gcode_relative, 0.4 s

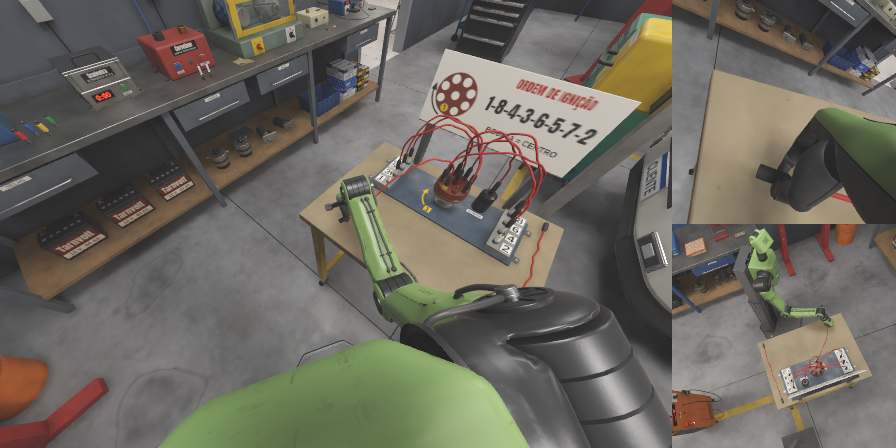R 558 -203 43, -19 -7 -98, 98 -4 -19, 1, tips 15 36 124, 16 60 125, 7 44 65, -10 41 57. Base. Head -18 56. Camera 118 -22 700, 53 -17 -83, -31 -95 0

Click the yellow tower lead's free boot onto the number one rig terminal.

G91 G1 X1.3 Y-45.0 Z22.8 A-11.2 B-7.8 C10.7 S0.0
M100 (middle) 0.1 1.1 -0.5
M100 (ring) 0.0 2.2 -1.0
